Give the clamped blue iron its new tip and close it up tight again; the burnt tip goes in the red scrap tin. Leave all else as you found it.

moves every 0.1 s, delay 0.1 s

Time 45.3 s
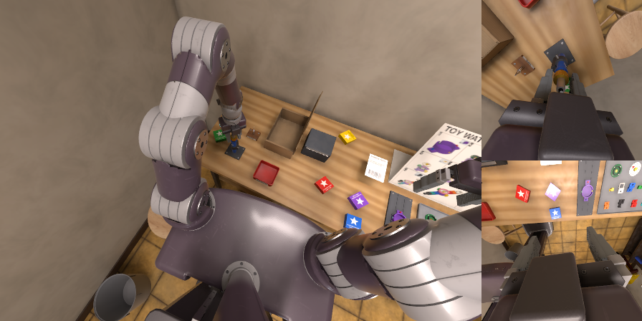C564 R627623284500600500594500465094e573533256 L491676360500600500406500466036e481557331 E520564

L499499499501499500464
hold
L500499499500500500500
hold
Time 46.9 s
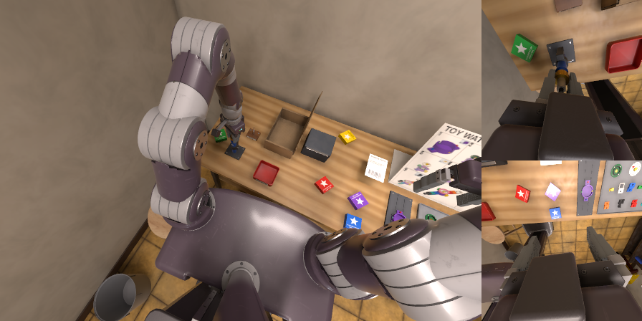C564 R627623284500600500594500465094e572533256 L491676360499600500580500439026e481556330 E520564

L499498500501438500500
L499498500501437500500
L498498500501437500500
L498498500501438500500
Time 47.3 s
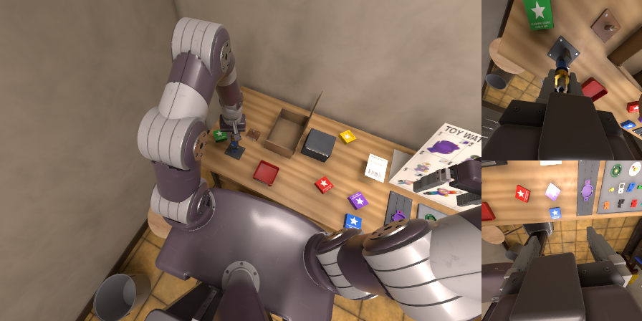C564 R627623284500600500594500465094e572533256 L491676360499600500599501514026e481557330 E520564

L498498500501438500500
L498498500501437500500
L498498500501437500500
L497498500501438500500
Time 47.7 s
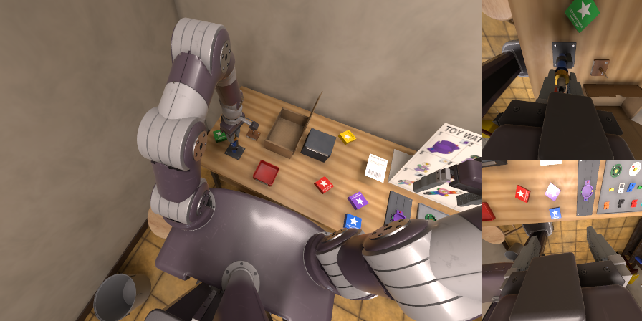C564 R627623284500600500594500465094e572533256 L491676360500600500541501591026e481557330 E520564

L497498500501438500500
L497498500501437500500
Re500501500 L497498499501437500500e501497502
L497498499501437500500
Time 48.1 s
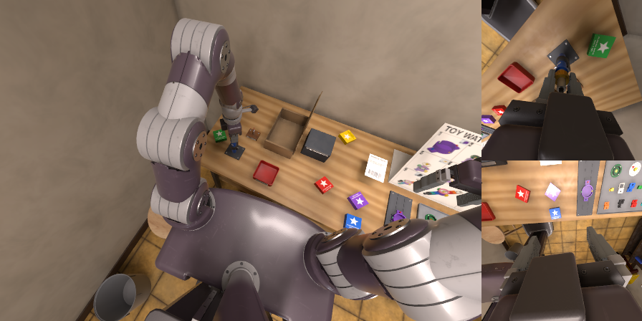C564 R626623284500600500594500465094e572533256 L491676360500600500454500589026e481556330 E520564

L498499499500442500500
L498499499500462500500
hold
hold
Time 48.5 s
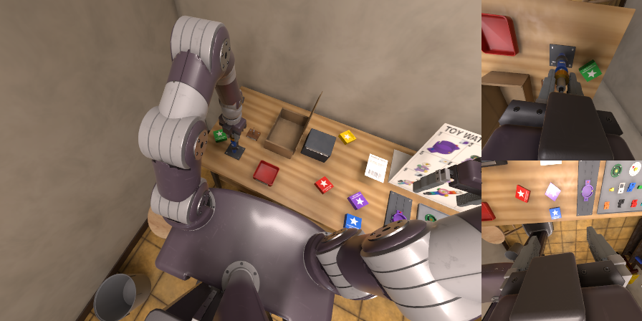C564 R627623284500600500594500465094e572534256 L491676360500600500414500551026e481556330 E520564

hold
L498499499499500500510
L498500499499500500507
hold
